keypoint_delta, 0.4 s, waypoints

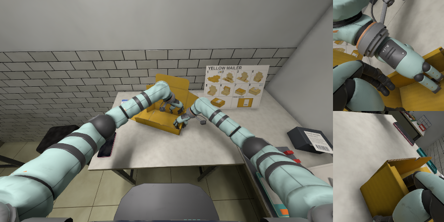R 88 589 386, 0 100 -1, -100 0 -7, 23, tips 13 22 104, 18 57 105, 3 57 105. L 54 507 440, -11 99 13, -99 -10 -13, 30, tips 13 -18 104, 18 -60 105, 4 -61 105. Base. Head 0 46. Camera 1464, 0 75 66, 100 0 0

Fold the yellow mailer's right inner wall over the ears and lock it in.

R502499501504500490496500513t500500500i500499500m500499499 L500496499495501500504501500t500501500i500500500m500501500 B500500500 E502498
